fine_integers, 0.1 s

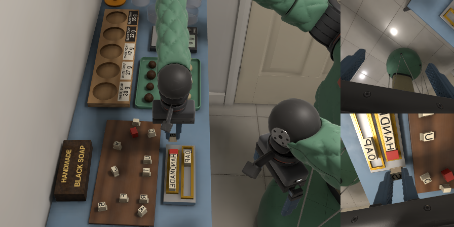R 689 -87 80, 1 0 -100, 94 -35 1, 17. L 595 241 250, 0 0 -100, 0 -100 0, 110. Camera 974 611 1038, -24 -61 -76, -93 36 1
68907,-8650,8044,25768,17887,144,1685,59469,24150,25033,-31411,-13,38,11000

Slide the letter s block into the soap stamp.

66061,-6762,7916,26147,17454,26,0,59473,24143,25030,-31403,-14,19,11000
